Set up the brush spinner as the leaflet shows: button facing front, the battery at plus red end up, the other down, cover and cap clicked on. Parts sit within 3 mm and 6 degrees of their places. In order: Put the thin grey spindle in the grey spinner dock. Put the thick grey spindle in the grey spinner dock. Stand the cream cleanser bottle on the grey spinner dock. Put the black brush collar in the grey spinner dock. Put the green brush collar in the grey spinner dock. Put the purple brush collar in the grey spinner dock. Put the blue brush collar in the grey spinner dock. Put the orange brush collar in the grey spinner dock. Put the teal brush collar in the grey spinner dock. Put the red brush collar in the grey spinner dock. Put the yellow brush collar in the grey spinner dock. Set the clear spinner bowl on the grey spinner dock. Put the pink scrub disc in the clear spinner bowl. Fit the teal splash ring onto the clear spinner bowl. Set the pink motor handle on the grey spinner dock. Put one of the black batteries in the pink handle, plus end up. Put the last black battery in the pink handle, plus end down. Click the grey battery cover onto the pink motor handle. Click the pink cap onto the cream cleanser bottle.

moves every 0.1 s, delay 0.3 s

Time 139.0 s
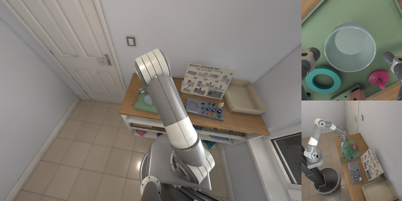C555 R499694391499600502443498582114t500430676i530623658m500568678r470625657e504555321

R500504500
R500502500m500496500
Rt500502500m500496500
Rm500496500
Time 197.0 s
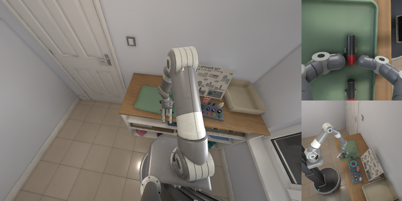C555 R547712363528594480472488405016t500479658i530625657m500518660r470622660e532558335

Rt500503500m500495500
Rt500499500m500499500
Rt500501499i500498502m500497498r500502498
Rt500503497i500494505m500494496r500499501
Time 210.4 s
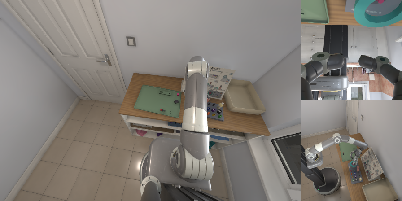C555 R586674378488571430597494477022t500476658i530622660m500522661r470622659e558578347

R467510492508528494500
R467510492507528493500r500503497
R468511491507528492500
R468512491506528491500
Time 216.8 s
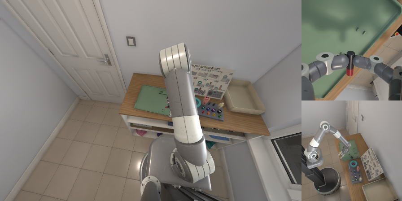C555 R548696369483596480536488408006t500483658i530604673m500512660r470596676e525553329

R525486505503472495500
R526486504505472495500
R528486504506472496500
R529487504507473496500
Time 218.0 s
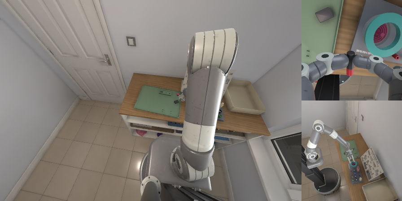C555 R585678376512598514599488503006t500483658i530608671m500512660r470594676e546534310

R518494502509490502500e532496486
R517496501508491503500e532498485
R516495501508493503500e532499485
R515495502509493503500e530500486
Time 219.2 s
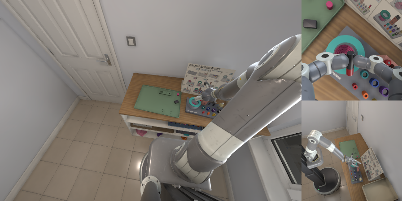C555 R610671380486583555591489539006t500483658i530608671m500512660r470594676e585535295

R538499505524494516500
R533502505522496516500
R526505504518498514500
R518508502513500510500
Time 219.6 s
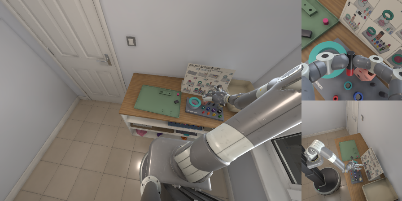C555 R624669382465559573588492548006t500483658i530608670m500512660r470594676e610551291

R509511501508501506500
R503510500504501503500t500505497m500492495
Rm500493496
Rt500503498i500501499m500496497r500502500
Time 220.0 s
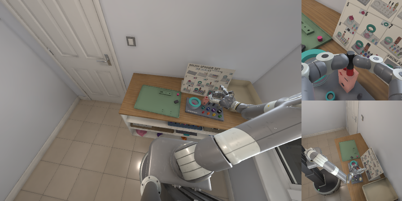C555 R634671384455533583587496549006t500483658i530608670m500512660r470594676e625568287

Ri500503498r500506498
Ri500504497r500507497
R500500500502500502500i500506496r500506497
R500501501504500504500
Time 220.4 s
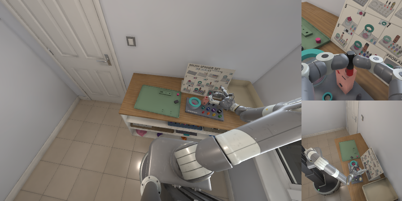C555 R635672384455531584587496548006t500483658i530607671m500512660r470596676e626570287

R500502501506500506500i500504497r500504498
R499502501510500508500
R498502501510500508500m500495498
R499502501508500507500
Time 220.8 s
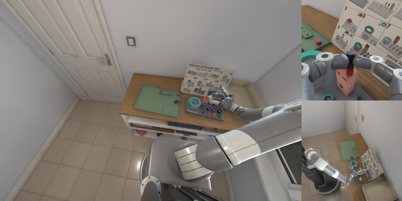C555 R635672385454525585588498548006t500483658i530611668m500512660r470602673e629574285

R499501501506500505500r500499500
Rr500499500
Rr500501500
Ri500504497
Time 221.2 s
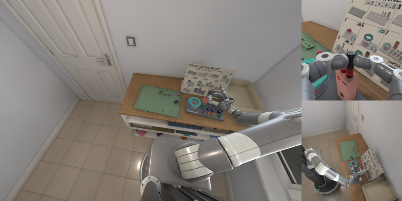C555 R634673385452509587588501548006t500483658i530610669m500512660r470604672e634584283

hold
hold
R500501500501500500500r500501499
R500502500
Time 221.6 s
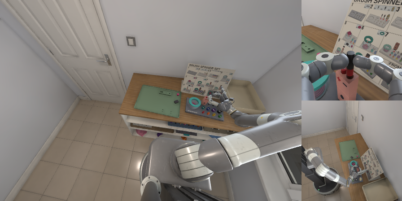C555 R634673385452507587588501548006t500483658i530610669m500512660r470605671e635585282

R500503500
R499503500r500499500
R499504500
R500505500
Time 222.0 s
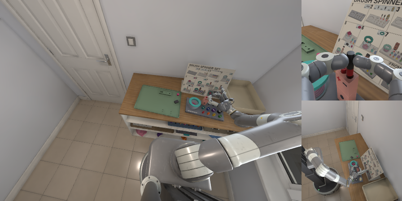C555 R634674385452507587588501548006t500483658i530610669m500512660r470606671e635586282

R500505500
R500503500
R500501500
hold
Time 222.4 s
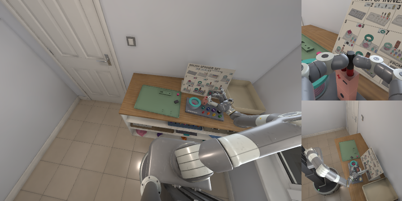C555 R634676385452506587588501548006t500483658i530610669m500512660r470604671e636588282

hold
R500502500
R500503500
R500504500
R500506500
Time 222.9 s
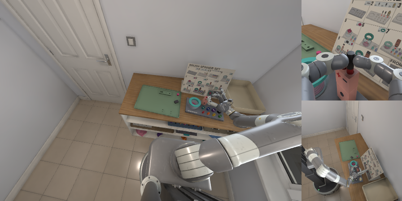C555 R634677385452507587588501548006t500483658i530610669m500512660r470604671e636588283

R500507500
R500506500
R499505500
R499504500
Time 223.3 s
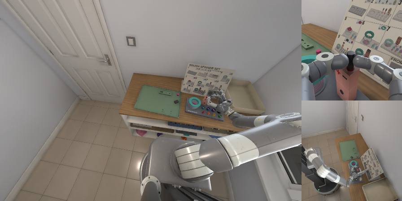C555 R634679385452506587588501548006t500483658i530610669m500512660r470604671e636590283

R500502500
R500501500
hold
hold
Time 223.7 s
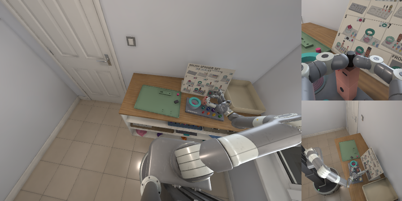C555 R634681385452506587588501548006t500483658i530610669m500512660r470604671e637592283

R500500500
hold
Rt500502499i500503498m500496498
Rt500501500i500501499m500499500
Rt500499500i500499500m500501500
Rt500498500i500499501m500502500
Rt500496500i500498501m500504500
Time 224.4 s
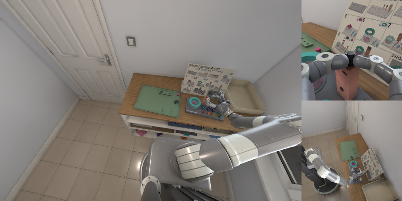C555 R634681385452507587588501548006t500483658i530611668m500512660r470604671e637592283

Rt500495500i500498501m500506500r500501499
Ri500508494m500506500r500510494
Ri500513491r500513491
Ri500514490r500513491
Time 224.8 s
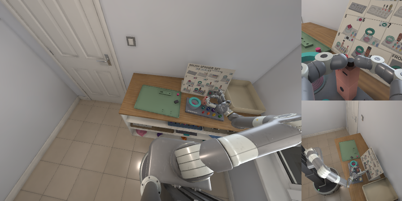C555 R634681385452507587588501548013t500480658i530608670m500515660r470604671e637592283

Ri500508493r500511491
R500499500i500505496r500508494
R500496500
R500493500t500501500i500502498r500503498
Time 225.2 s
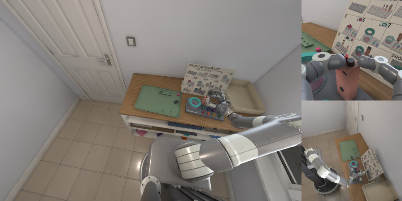C555 R634681385452507588588501548019t500477658i530622659m500520660r470620661e637592283

R500492500r500501499
R500492500
hold
hold
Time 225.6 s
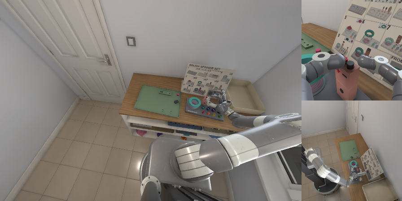C555 R634679385452507588588501548019t500478658i530624657m500520660r470624657e636590283

R499500500
hold
hold
hold
Rt500497503m500503503
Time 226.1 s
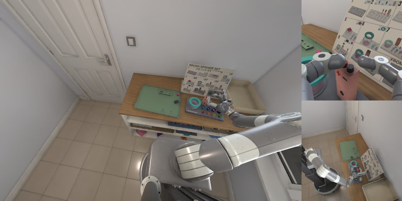C555 R634677385452507588588501548018t500478658i530624657m500520660r470624657e636589283

Rt500483514m500518513
Rt500459521m500543520
Rt500442517m500558516
Rt500444506m500553505
Rt500466499
Rt500481496m500515497
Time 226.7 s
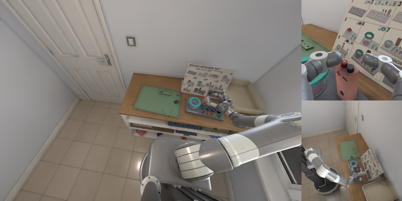C555 R634677385452507587588501548067t500456675i530624657m500547678r470624657e636589283

Rt500492497
Rt500495498
R499499500500499500500t500506499m500491500
R498497500499498499500t500510499m500488500
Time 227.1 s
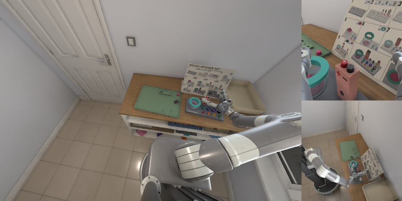C555 R634677385452507587588501548152t500410677i530624657m500590678r470624657e636589283

R495496501497497498500t500511500m500489500
R492496501495495498500t500510499m500490499
R490497501494494497500t500508500m500489500
R489499502493492496500t500507500m500489500
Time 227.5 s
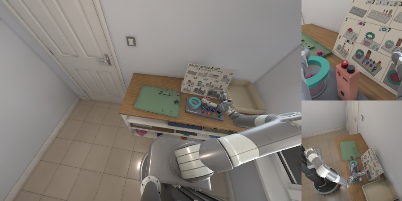C555 R633677385450508586587501550141t500416676i530624657m500581679r470624657e635587284

R486500503492490495500t500506500m500489500
R484500503491490494500t500506500m500489500
R483501503490489493500t500507500m500489500
R483501503491489492500t500508500m500489500
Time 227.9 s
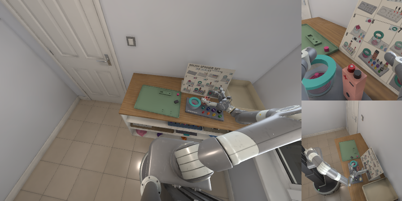C555 R629676386442519579581502559120t500426676i530624657m500568678r470624657e631581289

R483502503491489492500t500508499m500489500
R483502503491489491500t500509500m500488500
R483502503492489491500t500509500m500488500
R482502504493488491500t500509500m500488500
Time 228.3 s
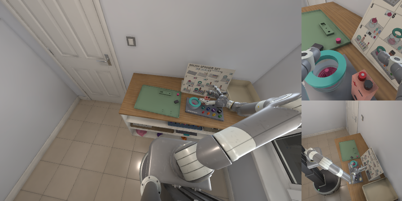C555 R621677386433536565571502571099t500433677i530624657m500555678r470624657e624574297

R482503503493488491500t500509500m500488500
R482503503494489490500t500509500m500488500
R482503503494489490500t500509500m500494500
R483503503494489490500t500511500m500494500
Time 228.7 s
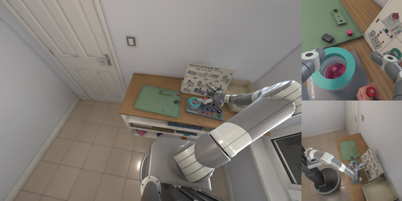C555 R613679387429552548558503582076t500442676i530624657m500542678r470624657e617569305

R483503504495489489500t500512500m500496500
R482504504496489489500t500512500
R481504503496489489500t500512500
R481505503496489489500t500502499m500496499
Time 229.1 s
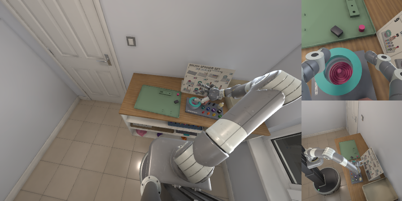C555 R605680388432566531543502590057t500453676i530624657m500533678r470624657e608564312

R482504503497489489500t500504499i500496503m500492498r500497503
R482505502498489488500i500501500m500499500r500501500
R481505502498488488500t500505499i500499501m500497499r500499501
R481505503499488488500t500503500i500502498m500504501r500501499
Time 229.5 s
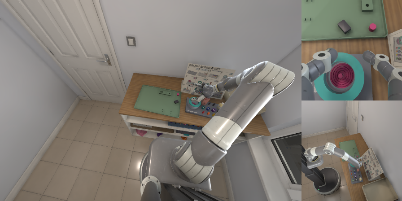C555 R597683389440578516528501596043t500462676i530624657m500529678r470624657e598560318

R481506503499489488500t500501500i500501500m500501500
R481506502500489489500t500503500i500497503m500496499r500500499
R482506502501489489500i500501500m500502500r500504496
R482507502501489488500
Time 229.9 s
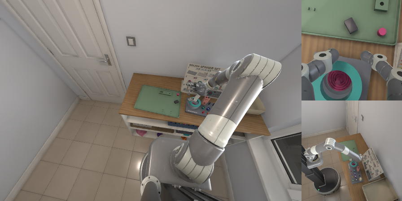C555 R588686390455589504508500600038t500466675i530624657m500527678r470622660e587557323

R481507502501489488500r500505496
R480508501502489489500r500505496
R482508502503489489500i500502498r500504496
R482508501503489488500i500502498r500502498
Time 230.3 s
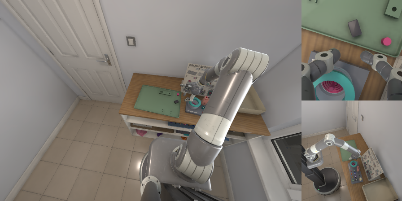C555 R581689391469595499493498600037t500468675i530624658m500528677r470621660e576553326

R482510501503489489500
R483511501503490490500r500503497
R487511501503491492500
R489510500503493494500
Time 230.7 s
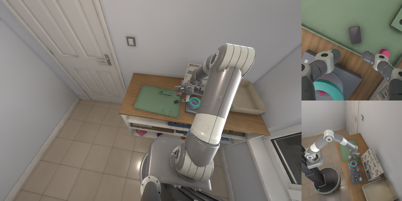C555 R573693391485599500476497597037t500468675i530623659m500529678r470622659e565551328

R492510500502495495500
R494510500501497497500
R497507501501498498500
R499503500
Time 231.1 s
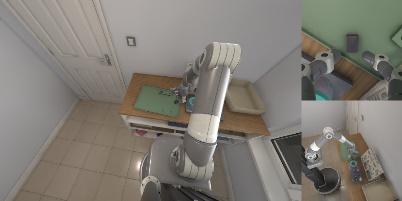C555 R568698392496600503464496593037t500468675i530623659m500529678r470622659e558552330

hold
hold
hold
R501503500
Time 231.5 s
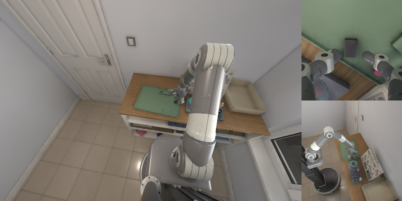C555 R567700392499600504461496592037t500468675i530623659m500529678r470622659e557552331

R501507500
R502510501
R502511501
R501511501
R500510501t500503501i500502498m500497501r500503498
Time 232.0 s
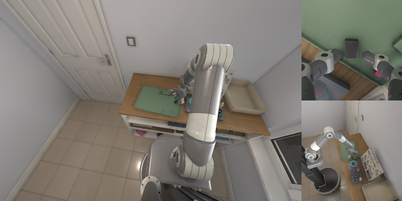C555 R567702392499600504461496592037t500468675i530623659m500529678r470622659e557554332

R500507500t500504501m500496501
R500504499
R500502499t500505500m500495500
R499501500t500506500m500494500
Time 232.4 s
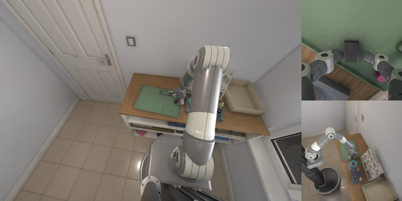C555 R568707392499600504461496592036t500469676i530622659m500528678r470623658e558557334

Rt500506500m500494500
R500501500t500502500m500498500
Rt500508497i500501499m500486495r500497503
Rt500517493i500498502m500473488r500493506
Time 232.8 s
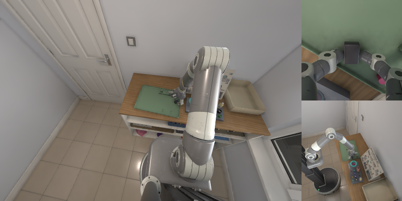C555 R568708392499600504461496592026t500474676i530622660m500523679r470624657e558557335

R500500500t500524489i500494505m500464481r500493506
R500495500t500523490i500492506m500465482r500492506
R501488500t500523490i500491506m500464482r500492506
R503480500i500494505r500492506
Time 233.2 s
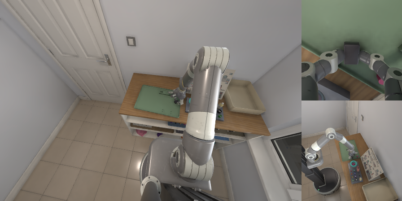C555 R568708392499600503461496592022t500476675i530619662m500521678r470619661e558557335

R506474499500502500500i500498501r500492505
R514468499500505500500i500501499r500492505
R523465498500507500500i500499501r500492505
R532466496499510500500i500495503r500492505
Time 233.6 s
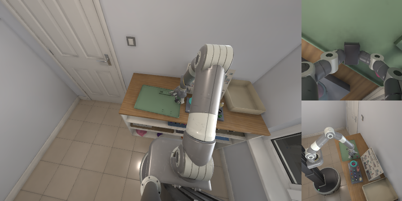C555 R569700392499600504462496593021t500476675i530608670m500521678r470611668e558552330

R538469495499512500500i500495503r500492504
R541473496500513500500i500498501
R544477496500513500500i500498501r500496502
R546480495499514500500i500498501r500496502
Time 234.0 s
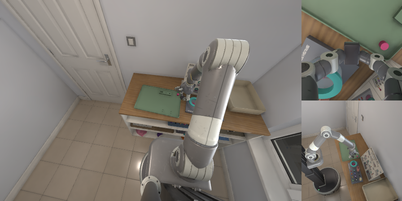C555 R582685391499600504476496597021t500476675i530605672m500521678r470601674e561545322

R547483495499515499500
R547486495500515499500
R548488495500515499500i500498501e511504501
R546491495500514499500e511507504
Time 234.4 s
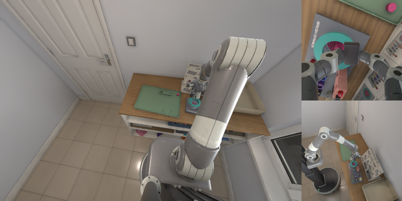C555 R602675389501600504498496600021t500476675i530603673m500521678r470596676e566543319

R542494495500513500500
R535498496500511500500i500498501
R529502497500509499500
R518505499500505499500
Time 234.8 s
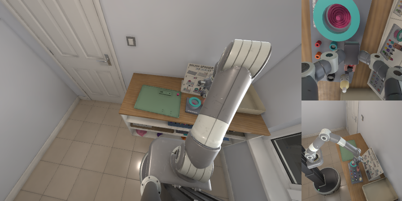C555 R625671386502600503522496597021t500476675i530601674m500521678r470595676e572546320

R508508499500502499500
R503505500
hold
R500500500500500500500
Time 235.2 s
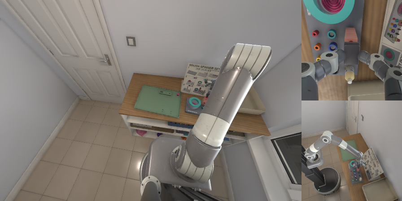C555 R632673386503600503529496596021t500476675i530600675m500521678r470595677e576549322

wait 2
R500501499501500502500
R500503498501499503500
R501503498501499502500
R500503500
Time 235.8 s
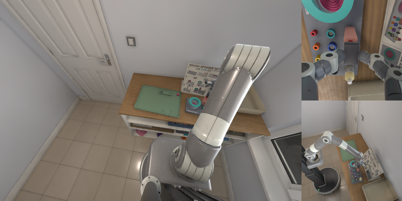C555 R632674386502600503529496596021t500476675i530600675m500521678r470595677e577549322

R500504501
R500505500
R500505499
R500504499
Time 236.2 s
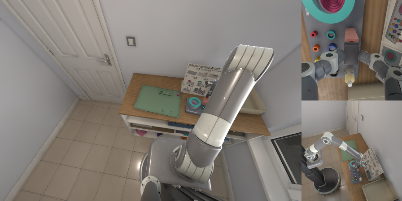C555 R632675385500600504528496596021t500476675i530600675m500521678r470595677e578550322

R500504500
R500504500
R500503500
hold
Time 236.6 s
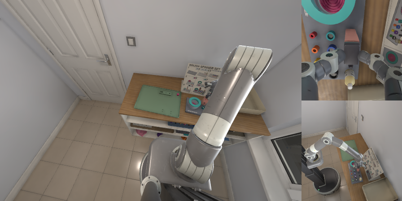C555 R632677385500600504528496596021t500476675i530600675m500521678r470595677e579551322

hold
R500502500
R500504500
R500506500
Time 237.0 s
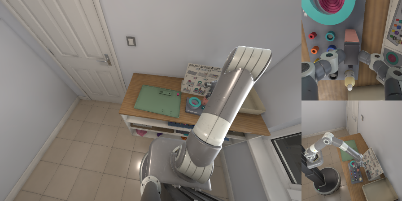C555 R632678385500600505528496596021t500477675i530600675m500521678r470595677e579551322

R500507500
R500509500
R500510500
R500511499
R499513499
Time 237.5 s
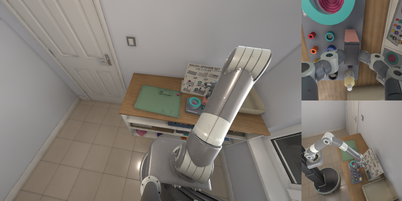C555 R632679386500600505528495596021t500477675i530600675m500521677r470595677e580551323

R499513499
R500500500
hold
hold
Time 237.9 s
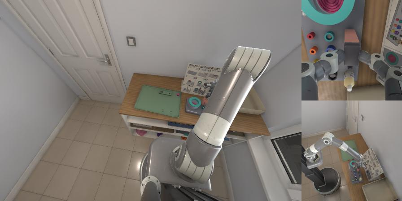C555 R633679386500600505528495596021t500477674i530600675m500521677r470595677e580552323

hold
hold
hold
R500502499
